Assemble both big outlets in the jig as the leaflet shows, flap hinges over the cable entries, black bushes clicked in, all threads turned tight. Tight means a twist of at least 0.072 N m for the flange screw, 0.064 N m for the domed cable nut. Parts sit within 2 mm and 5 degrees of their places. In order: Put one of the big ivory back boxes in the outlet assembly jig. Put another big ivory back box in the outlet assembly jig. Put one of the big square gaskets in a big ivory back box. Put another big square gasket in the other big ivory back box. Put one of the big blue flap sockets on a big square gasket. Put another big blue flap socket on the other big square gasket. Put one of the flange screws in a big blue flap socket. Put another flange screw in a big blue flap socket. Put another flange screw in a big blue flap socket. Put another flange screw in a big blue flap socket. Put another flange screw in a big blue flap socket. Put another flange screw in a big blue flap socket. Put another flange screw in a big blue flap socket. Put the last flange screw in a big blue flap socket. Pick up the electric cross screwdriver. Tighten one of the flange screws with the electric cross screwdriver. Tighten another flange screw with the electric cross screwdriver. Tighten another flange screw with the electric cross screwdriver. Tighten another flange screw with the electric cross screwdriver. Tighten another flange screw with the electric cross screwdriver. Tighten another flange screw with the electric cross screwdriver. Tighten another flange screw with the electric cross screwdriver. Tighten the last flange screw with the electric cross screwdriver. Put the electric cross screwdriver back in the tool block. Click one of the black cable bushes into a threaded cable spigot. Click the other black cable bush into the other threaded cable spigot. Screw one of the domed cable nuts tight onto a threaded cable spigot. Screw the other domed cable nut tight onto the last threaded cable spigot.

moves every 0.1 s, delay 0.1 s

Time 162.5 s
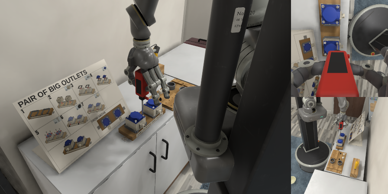C536 R499612420501600496576497435035t500465656i530595677m500524657r470595676e538467363

hold
R503506499
hold
hold
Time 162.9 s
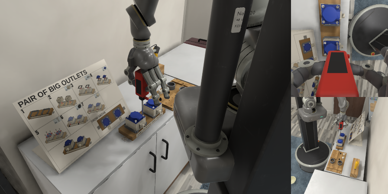C536 R499612420501600496576497435035t500465656i530595677m500524657r470595676e538467363

hold
R503506498500501499500
hold
R503506500
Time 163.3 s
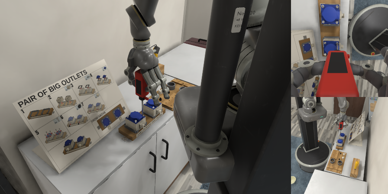C536 R499612420501600496575497434035t500465656i530595677m500524657r470595676e538467363

R504506499
hold
hold
R503506499
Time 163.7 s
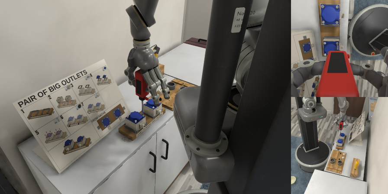C536 R499612420501600496575497434035t500465656i530595677m500524657r470595676e537468363

hold
R503506499
R502506500500501500500
hold
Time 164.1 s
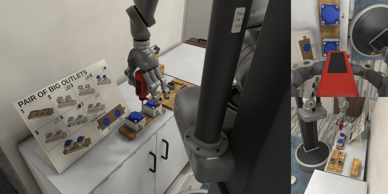C536 R499612420501600496575497434035t500465656i530595677m500524657r470595676e537468363

R504506498
hold
R502507500
hold
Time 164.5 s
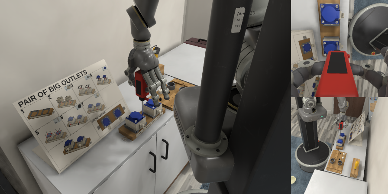C536 R499613420501600496575497434035t500465656i530595677m500524657r470595676e537468363

R503506499
hold
hold
hold
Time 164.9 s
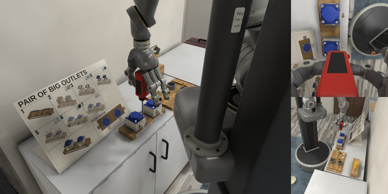C536 R499613420500600496575497434035t500465656i530595677m500524656r470595676e537468363

hold
hold
R503507499
hold
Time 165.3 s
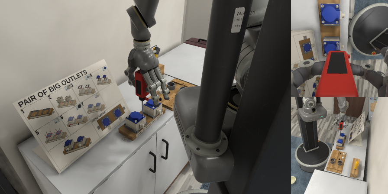C536 R499613420500600496575497434035t500465656i530595677m500524656r470595676e537468363

hold
R503506499
R503506499501501499500
hold
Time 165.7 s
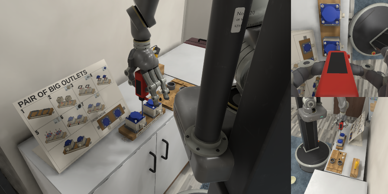C536 R499613420500600496575497434035t500465656i530595677m500524656r470595676e537468363

hold
hold
hold
R503507499
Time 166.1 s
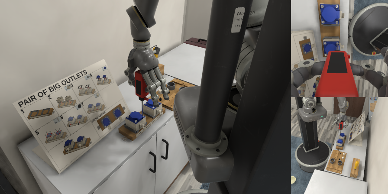C536 R499613420500600496574497433035t500465656i530595677m500524656r470595676e537468363

hold
hold
hold
hold
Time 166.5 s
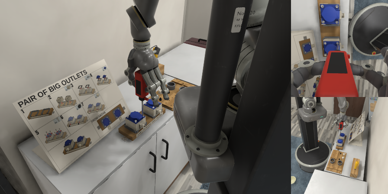C536 R499613420500600496574497433035t500465656i530595677m500524656r470595676e537468363

hold
hold
hold
hold
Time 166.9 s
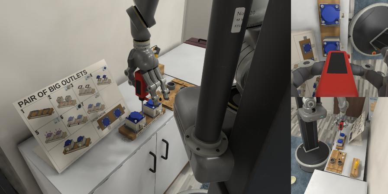C536 R499613420500600496574497433035t500465656i530595677m500524656r470595676e537468363

R503506500
hold
hold
hold
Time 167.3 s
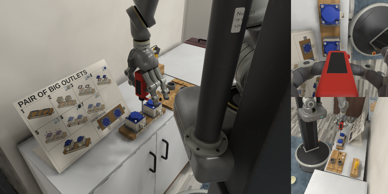C536 R499613420500600496574497433035t500465656i530595677m500524656r470595676e537468363

R503507499
hold
hold
R503506499
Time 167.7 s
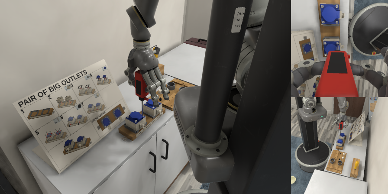C536 R499613420500600496574497433035t500465656i530595677m500524656r470595676e537468363

R503506499500501499500
hold
R504507499
hold
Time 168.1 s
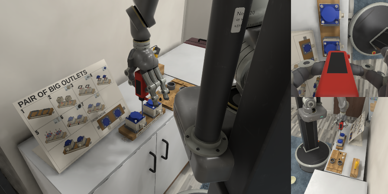C536 R499613420501600496574497433035t500465656i530595677m500524656r470595676e537468363

hold
hold
R503506499
hold
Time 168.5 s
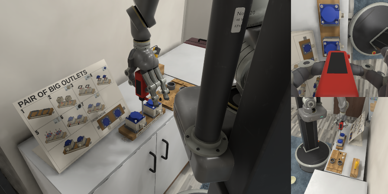C536 R499613420500600496574497433035t500465656i530595677m500524656r470595676e537468363

hold
R503507499
hold
hold
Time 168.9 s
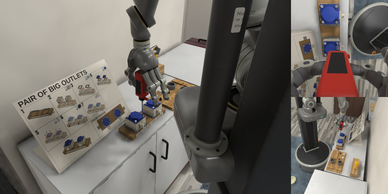C536 R499613420500600496574497433035t500465656i530595677m500524656r470595676e537468363

hold
hold
hold
hold
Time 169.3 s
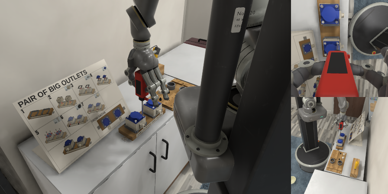C536 R499613420500600496574497433035t500465656i530595677m500524656r470595676e537468363

hold
hold
hold
hold
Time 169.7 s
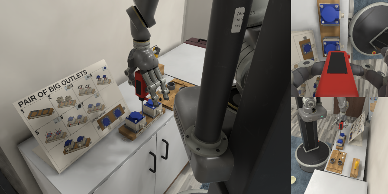C536 R499613420500600496574497433035t500465656i530595677m500524656r470595676e537468363

hold
hold
hold
hold
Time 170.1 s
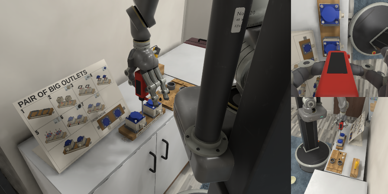C536 R499613420500600496574497433035t500465656i530595677m500524656r470595676e537468363

hold
hold
hold
hold
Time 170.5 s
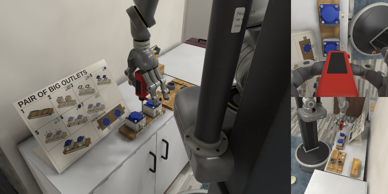C536 R499613420500600496574497433035t500465656i530595677m500524656r470595676e537468363

hold
hold
hold
hold
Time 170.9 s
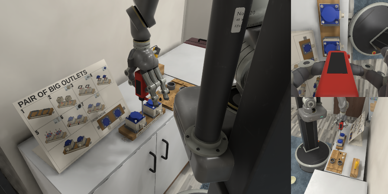C536 R499613420500600496574497433035t500465656i530595677m500524656r470595676e537468363

hold
hold
hold
hold
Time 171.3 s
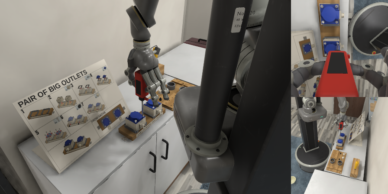C536 R499613420500600496574497433035t500465656i530595677m500524656r470595676e537468363

hold
hold
hold
hold
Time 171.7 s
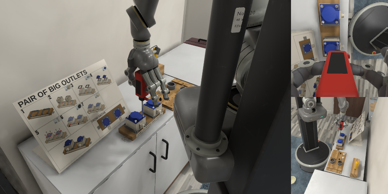C536 R499613420500600496574497433035t500465656i530595677m500524656r470595676e537468363

hold
hold
hold
hold
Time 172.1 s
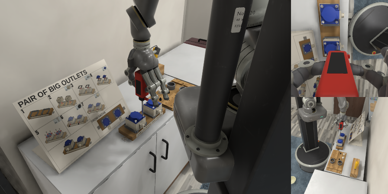C536 R499613420500600496574497433035t500465656i530595677m500524656r470595676e537468363

hold
hold
hold
hold
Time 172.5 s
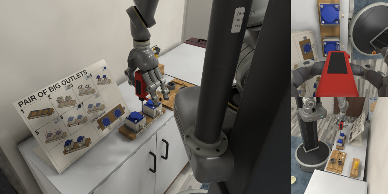C536 R499613420500600496574497433035t500465656i530595677m500524656r470595676e537468363

hold
hold
hold
hold
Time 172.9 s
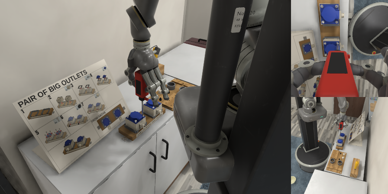C536 R499613420500600496574497433035t500465656i530595677m500524656r470595676e537468363

hold
hold
hold
hold
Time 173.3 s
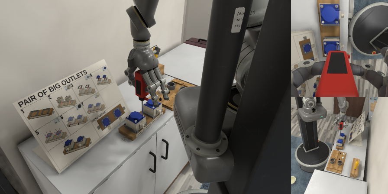C536 R499613420500600496574497433035t500465656i530595677m500524656r470595676e537468363

hold
hold
R503502499
R503499499
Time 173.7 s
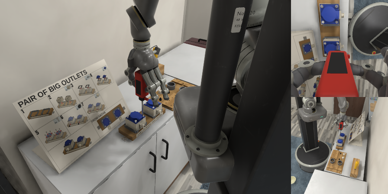C536 R499613420501600496574497433035t500465656i530595677m500524657r470595676e537468363

R503497500501497500500
R503496500502495500500
R503496500
R502497500501499500500
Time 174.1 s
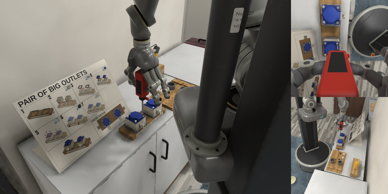C536 R499612420501600497577497436035t500466657i530595677m500524658r470595676e539467362

hold
hold
R502499499
R503501499
R503504499
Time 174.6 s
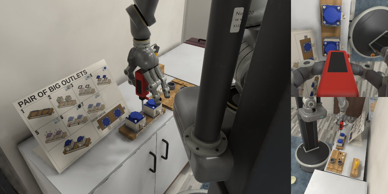C536 R499611420501600497577497436035t500466657i530595677m500524658r470595676e539467362

R503506500
R502506500
R502507499
hold
